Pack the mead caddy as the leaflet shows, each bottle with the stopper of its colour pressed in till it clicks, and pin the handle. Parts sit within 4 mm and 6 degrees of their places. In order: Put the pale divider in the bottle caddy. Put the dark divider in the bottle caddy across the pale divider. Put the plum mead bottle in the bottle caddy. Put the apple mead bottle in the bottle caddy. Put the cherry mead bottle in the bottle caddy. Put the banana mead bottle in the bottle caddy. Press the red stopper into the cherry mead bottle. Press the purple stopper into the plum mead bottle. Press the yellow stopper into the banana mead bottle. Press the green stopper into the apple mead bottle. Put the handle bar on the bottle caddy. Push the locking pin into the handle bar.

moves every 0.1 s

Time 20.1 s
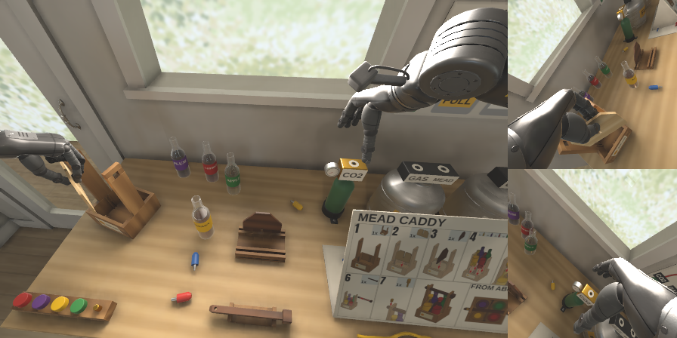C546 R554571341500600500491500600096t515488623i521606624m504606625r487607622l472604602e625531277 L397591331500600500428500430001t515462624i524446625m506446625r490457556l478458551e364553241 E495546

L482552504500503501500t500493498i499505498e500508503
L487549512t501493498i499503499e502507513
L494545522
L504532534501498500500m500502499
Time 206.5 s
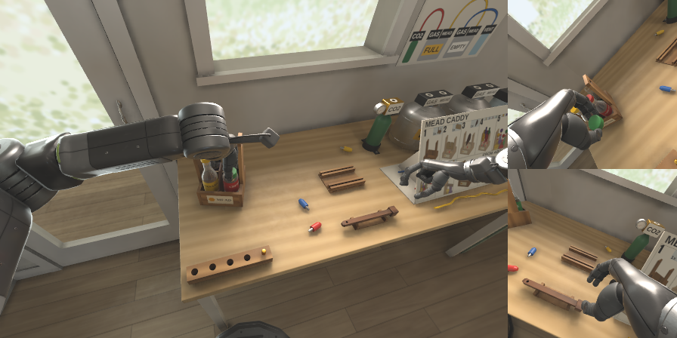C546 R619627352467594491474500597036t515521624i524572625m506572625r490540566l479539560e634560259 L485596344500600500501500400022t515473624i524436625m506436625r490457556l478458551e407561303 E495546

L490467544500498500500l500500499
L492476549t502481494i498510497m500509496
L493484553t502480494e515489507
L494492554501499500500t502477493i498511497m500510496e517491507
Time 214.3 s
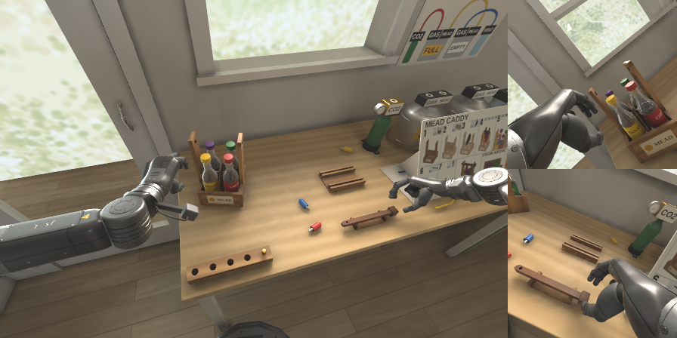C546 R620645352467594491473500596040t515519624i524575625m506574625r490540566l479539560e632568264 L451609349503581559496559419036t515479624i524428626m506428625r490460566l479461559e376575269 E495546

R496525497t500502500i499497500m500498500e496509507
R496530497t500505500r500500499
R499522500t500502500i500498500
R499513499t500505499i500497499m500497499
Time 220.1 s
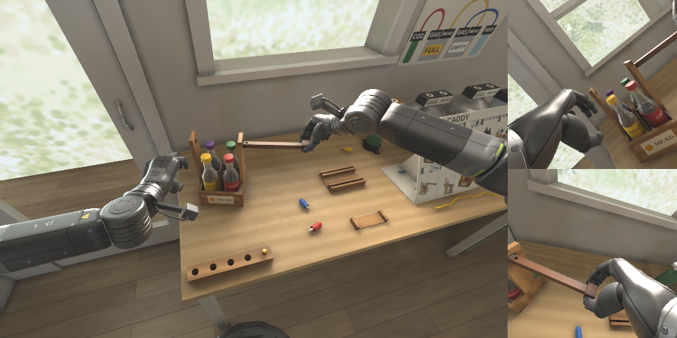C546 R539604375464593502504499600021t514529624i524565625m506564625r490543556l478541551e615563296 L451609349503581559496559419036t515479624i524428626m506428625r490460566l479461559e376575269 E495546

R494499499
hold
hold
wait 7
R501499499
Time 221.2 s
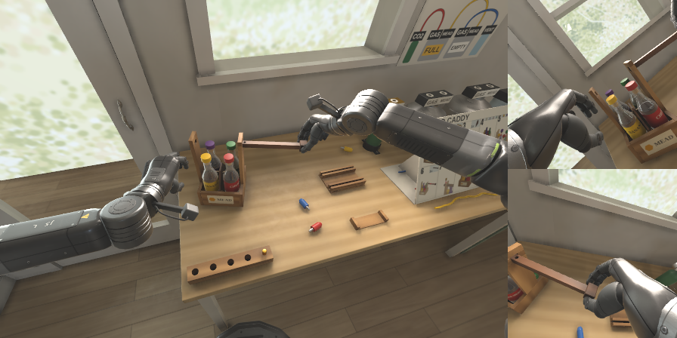C546 R538604375464593502504499600021t514529624i524565625m506564625r490543556l478541551e614564296 L451609349503581559496559419036t515479624i524428626m506428625r490460566l479461559e376575269 E495546

hold
hold
hold
R485499499e492498508
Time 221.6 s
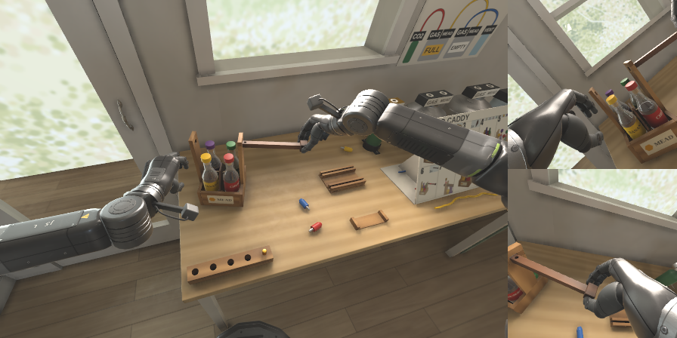C546 R538604375464593502504500600021t514529624i524565625m506564625r490543556l478541551e614564296 L451609349503581559496559419036t515479624i524428626m506428625r490460566l479461559e376575269 E495546

R471498500e482499517
R462498501500500500500e478500520
R463499502e476501520
R463498501
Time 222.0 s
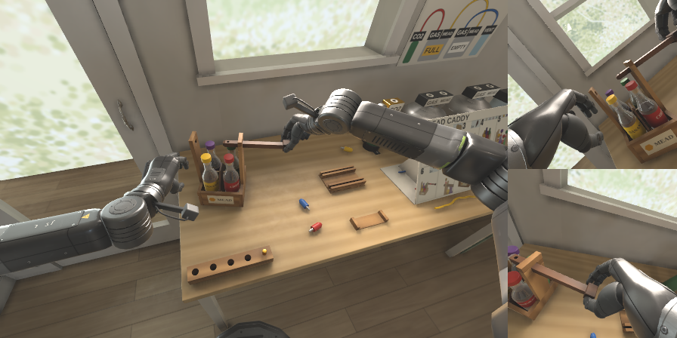C546 R524604376464593502504500600021t514529624i524565625m506565625r490543556l478541551e606564303 L451609349503581559496559419036t515479624i524428626m506428625r490460566l479461559e376575269 E495546

R463498501500500500500
R464498501
R467498501
R475499500
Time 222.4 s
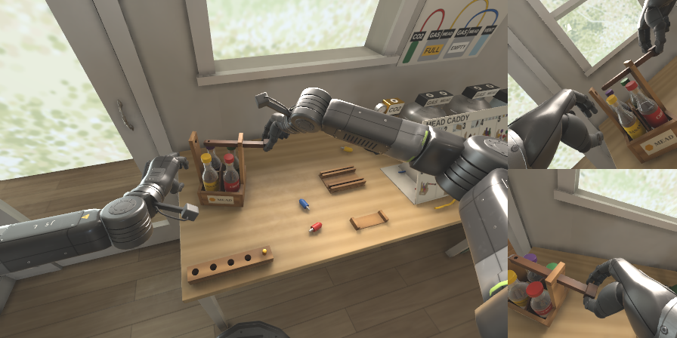C546 R509604377464593501504500600021t514529624i524565625m506565625r490543556l478541551e595565310 L451609349503581559496559419036t515479624i524428626m506428625r490460566l479461559e376575269 E495546

R483499500
R492499499
hold
hold
hold
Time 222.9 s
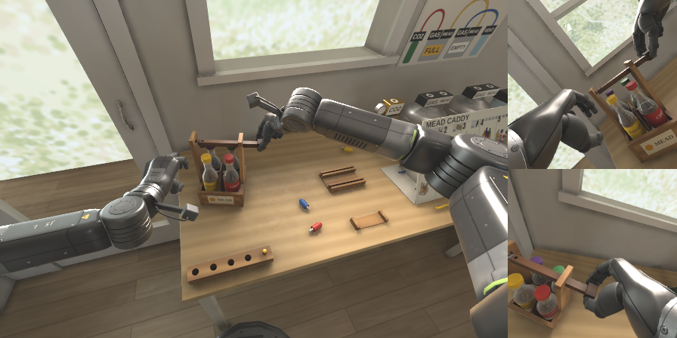C546 R506604377464593502504500600021t514529624i524565625m506565625r490543556l478541551e592565312 L451609349503581559496559419036t515479624i524428626m506428625r490460566l479461559e376575269 E495546

hold
hold
Rt502518494i498491497
hold
hold
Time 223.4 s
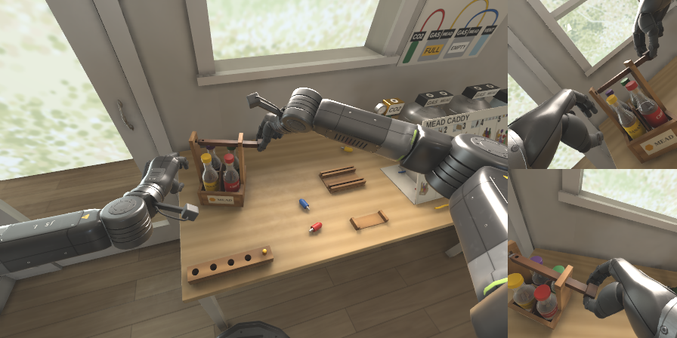C546 R506604377464593502504500600021t514529624i523565625m506564625r490543556l478541551e592565312 L451609349503581559496559419036t515479624i524428626m506428625r490460566l479461559e376575269 E495546

hold
hold
R501499499
hold
R501499499499500500500
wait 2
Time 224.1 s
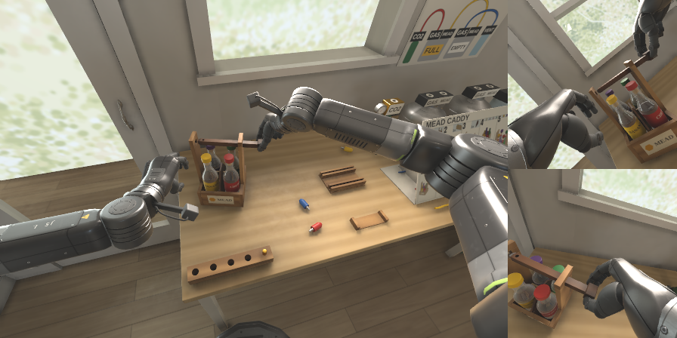C546 R506604377464593501504501600021t515529624i523565625m506564625r490543556l478541551e592565312 L451609349503581559496559419036t515479624i524428626m506428625r490460566l479461559e376575269 E495546

hold
R497498499501500499500
R492498499501499498500
R490498500
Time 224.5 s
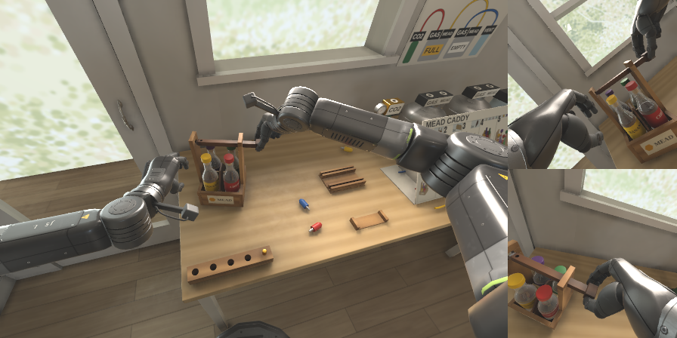C546 R504604377466594501503500600021t515529624i523565625m506564625r490543556l478541551e590565313 L451609349503581559496559419036t515479624i524428626m506428625r490460566l479461559e376575269 E495546

R490499500
hold
hold
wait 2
Rt501518495m500490496
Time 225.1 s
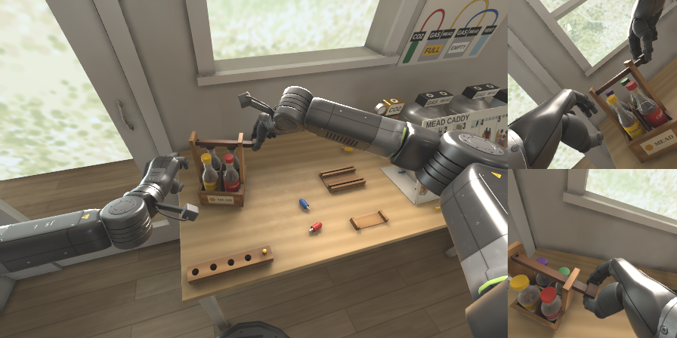C546 R502604377466594501503500600021t515529624i523565625m506564625r490543556l478541551e588565314 L451609349503581559496559419036t515479624i524428626m506428625r490460566l479461559e376575269 E495546

hold
hold
R494498499500501500500e494497503
R489498499e489497505
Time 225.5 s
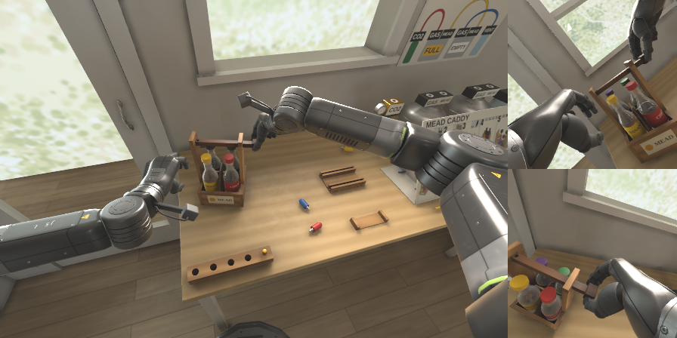C546 R502604377466594501503500600021t515528624i523564625m506564625r490543556l478541551e588565314 L451609349503581559496559419036t515479624i524428626m506428625r490460566l479461559e376575269 E495546

R486498499e488498505
R489499500500500499500e490498504
R494499500
hold
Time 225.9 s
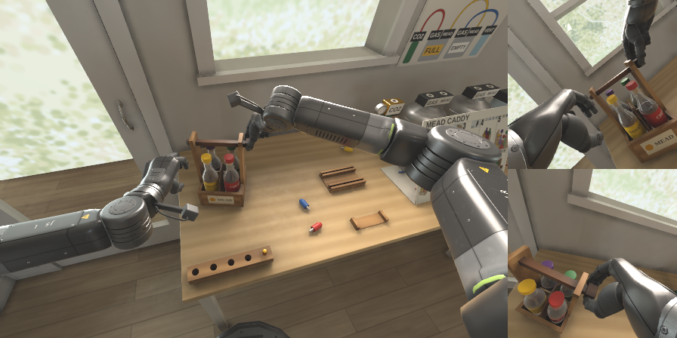C546 R497604377467594501504500600021t514528624i523564625m506564625r490543556l478541551e583564316 L451609349503581559496559419036t515479624i524428626m506428625r490460566l479461559e377575269 E495546

hold
hold
Rt500510498i500496499m500495498
Rt499500500i500499500m500499500
Rt500499500i500501500m500501500
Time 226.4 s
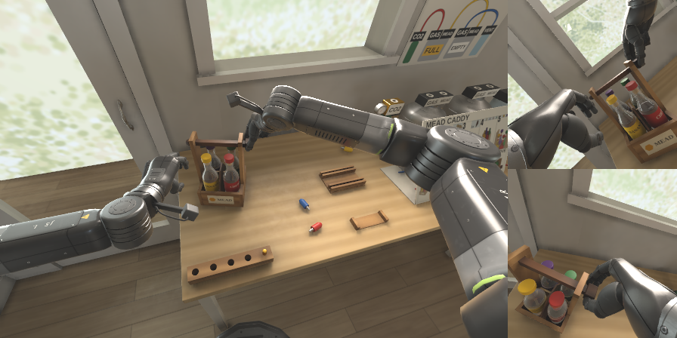C546 R497604377467594501504500600022t514528624i523564625m506564625r490543556l478541551e583564316 L451609349503581559496559419036t515479624i524428626m506428625r490460566l479461559e376575269 E495546

Rt500499500i500502500m500502500
Rt500499500i500503500m500502500
Rt500498500i500503500m500503500
hold
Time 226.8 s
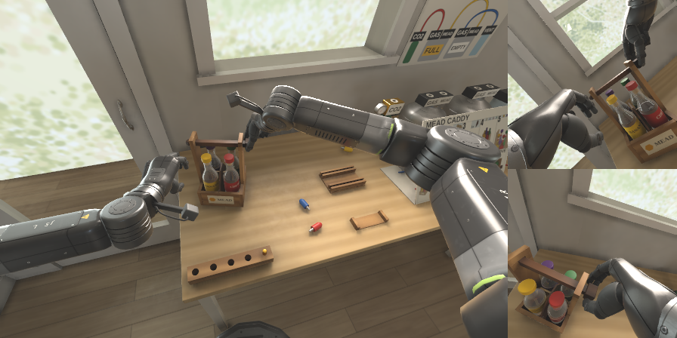C546 R497604377467594501504500600028t514525624i523568625m506568625r490543556l478541551e583564316 L451609349503581559496559419036t515479624i524428626m506428625r490460566l479461559e376575269 E495546

Rt500498500i500501500m500503500r500499502l500499502
Rt501499500r500498506l500499504
Ri500501500r500499505l500499503
R508499498r500499503l501499505
